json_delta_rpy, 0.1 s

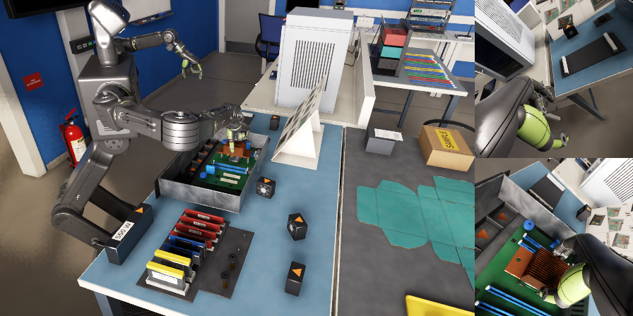R 463 -141 87, 2 -1 -100, 50 87 0, 48, tips 15 16 124, 24 79 125, 6 79 125, -10 42 56, -22 42 51. L 349 401 192, 0 0 -100, -97 26 0, 37, tips 15 -11 124, 15 -83 125, 6 -44 74, -10 -40 66, -21 -39 59. Base. Camera 225 -1188 745, 19 81 -56, 98 -21 3

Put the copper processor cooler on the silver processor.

{"right": {"position": {"x": 0.1, "y": 0.8, "z": -1.0}, "rotation": {"roll": -0.4, "pitch": -0.5, "yaw": -0.4}, "grip": 0.34}}
